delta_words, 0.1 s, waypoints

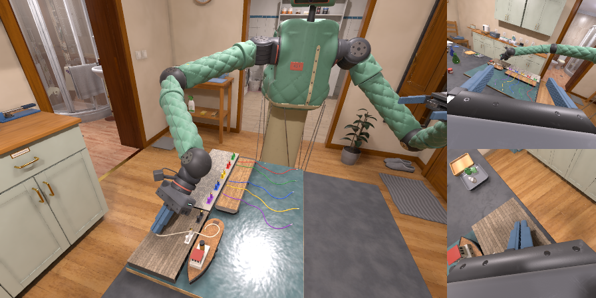R -173 480 388, -50 70 -51, -72 0 69, 2. L 571 182 581, -100 7 -1, -1 -3 100, 110. Camera 1348, 1 50 87, 100 -2 0

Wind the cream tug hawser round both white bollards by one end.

R left 27 down 1 near 32 tipnear 1 ccw 4 open 1 L right 0 tipaway 0
